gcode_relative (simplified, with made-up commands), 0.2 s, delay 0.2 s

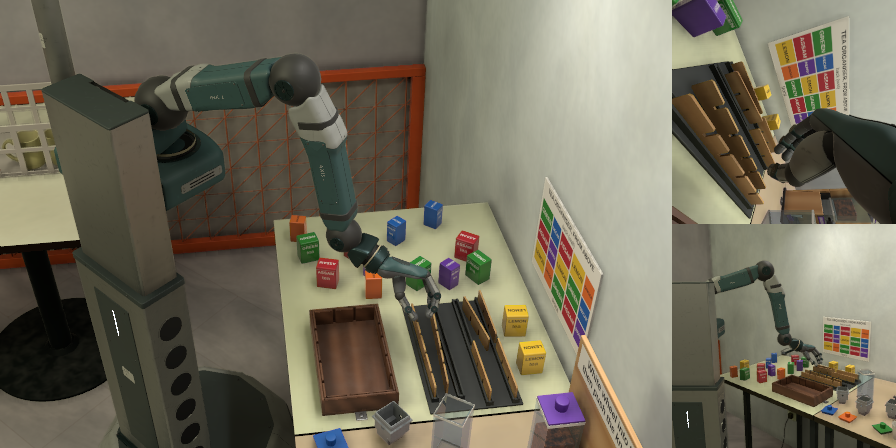R 243 -573 125, -21 -55 -81, 74 -63 23, 16, tips 15 31 125, 21 62 126, 4 61 126. Base. Camera -827 -1345 1356, 58 55 -60, 68 -73 -2

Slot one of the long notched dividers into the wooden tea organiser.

G91 G1 X0.1 Y-0.2 Z-11.8 A-0.5 B0.3 C0.1 S13.1
